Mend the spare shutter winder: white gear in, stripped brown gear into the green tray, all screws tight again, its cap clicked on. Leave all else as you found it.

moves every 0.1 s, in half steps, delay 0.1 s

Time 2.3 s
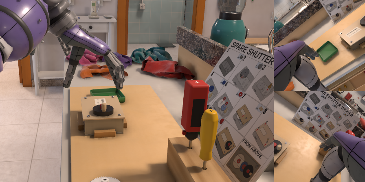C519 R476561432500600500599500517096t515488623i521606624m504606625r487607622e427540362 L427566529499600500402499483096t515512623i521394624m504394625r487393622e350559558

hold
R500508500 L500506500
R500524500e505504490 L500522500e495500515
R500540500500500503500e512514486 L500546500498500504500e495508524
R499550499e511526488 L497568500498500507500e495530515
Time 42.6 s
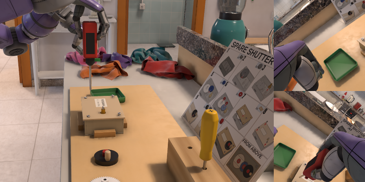C519 R463547500499600501597501523036t515520624i520571625m504571625r488571621e456507420 L458574540500600500402500480000t521456580i517453624m506456574r490460566e381567571

hold
hold
hold
R500504500
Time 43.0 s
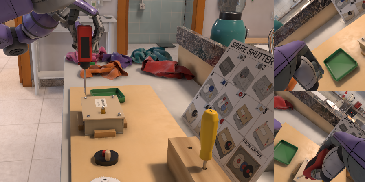C519 R462548500498600500597502523036t515520624i520571625m504571625r488571621e456507420 L458574540500600500402500480000t521456580i517453624m506456574r490460566e381567571

R500508500
R500512500
R500514500
R500514500
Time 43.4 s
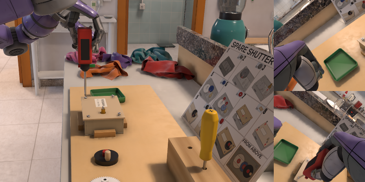C519 R462550500498600500597502523036t515520624i520571625m504571625r488571621e457508420 L458574540500600500402500480000t521456580i517453624m506456574r490460566e381567571

R500512500
R500514500
hold
hold
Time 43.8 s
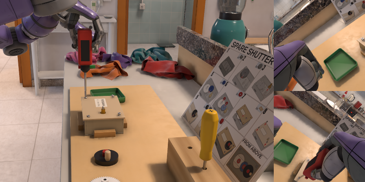C519 R462551500499600501597501523036t515520624i520571625m504571624r488570621e457508420 L458574540500600500402500480000t521456580i517453624m506456574r490460566e381567571

hold
hold
hold
hold
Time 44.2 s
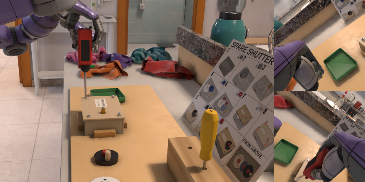C519 R462551500499600501597501523036t515520624i520571625m504571624r488570621e457508420 L458574540500600500402500480000t521456580i517453624m506456574r490460566e381567571

hold
hold
hold
hold
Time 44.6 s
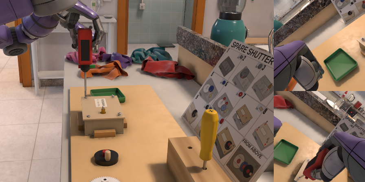C519 R462551500499600501597501523036t515520624i520571625m504571624r488570621e457508420 L458574540500600500402500480000t521456580i517453624m506456574r490460566e381567571

hold
hold
hold
hold
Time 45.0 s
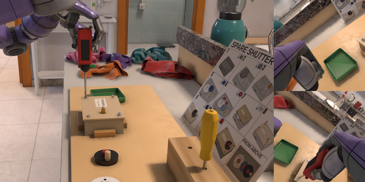C519 R462551500499600501597501523036t515520624i520571625m504571624r488570621e457508420 L458574540500600500402500480000t521456580i517453624m506456574r490460566e381567571

R500516497t504543483m501488497r500495499
hold
hold
R500516500
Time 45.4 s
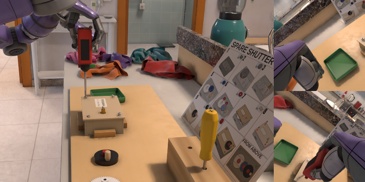C519 R462550500499600501597501523036t516521624i520571625m504571625r487570621e457508420 L458574540500600500402500480000t521456580i517453624m506456574r490460566e381567571

hold
hold
hold
hold
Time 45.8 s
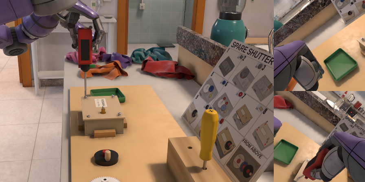C519 R462550500499600501597501523036t517521624i521571625m504571625r487570621e457508420 L458574540500600500402500480000t521456580i517453624m506456574r490460566e381567571

hold
hold
hold
hold
